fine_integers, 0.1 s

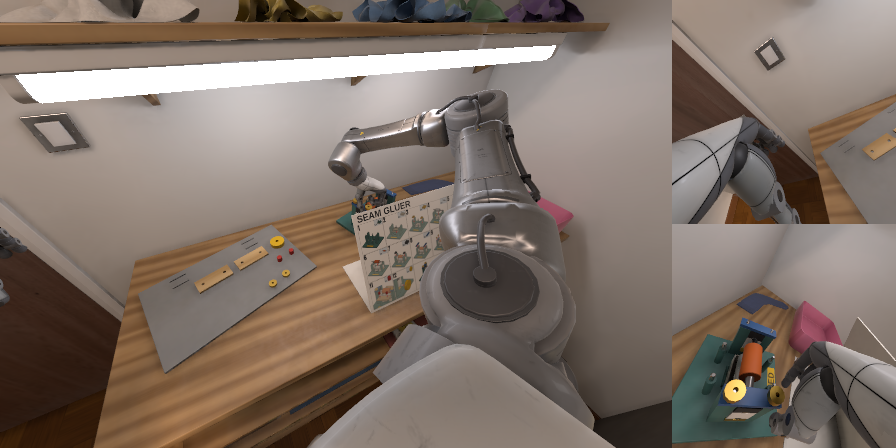R 514 -615 145, -1 1 -100, -45 -89 0, 24, tips 14 24 133, 16 82 137, 7 47 77, -11 44 71. L 636 149 361, 0 0 -100, -100 0 0, 104, tips 9 10 133, 25 -112 135, 6 -113 135, -11 -113 131. Base. Head -44 41. Camera 118 -62 653, 54 -52 -66, -70 -72 0
51438,-61525,14494,-30510,7198,179,2395,1432,2425,13332,1602,8186,13675,715,4693,7692,-1084,4356,7090,63581,14858,36066,22214,-22203,-72,10370,876,997,13307,2488,-11244,13485,649,-11259,13531,-1132,-11317,13131,0,0,0,-7699,7143

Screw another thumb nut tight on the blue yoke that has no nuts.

51162,-61389,14747,-30533,7206,95,2012,1439,2510,13310,1576,7696,13600,714,4725,8074,-1086,4354,7103,63411,15033,36143,22215,-22196,-53,10370,876,997,13307,2488,-11245,13485,649,-11259,13531,-1132,-11317,13131,-7,8,3,-7697,7143
